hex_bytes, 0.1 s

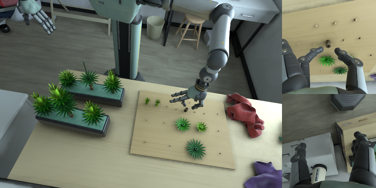R -512 552 771, 0 100 0, 95 0 -32, 126, tips 0 -75 145, 23 74 147, 0 74 147, -23 74 147. L 326 738 418, -5 99 -13, 94 0 -34, 30, tips 0 25 145, 23 -103 129, 0 -23 147, -23 -103 129. Base. Camera 805, 7 84 55, 100 -8 0

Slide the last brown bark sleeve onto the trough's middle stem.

800800800800800800000800800800800800800800800800800800800805809808800800800C30800800800800800800800800800800800800800800800
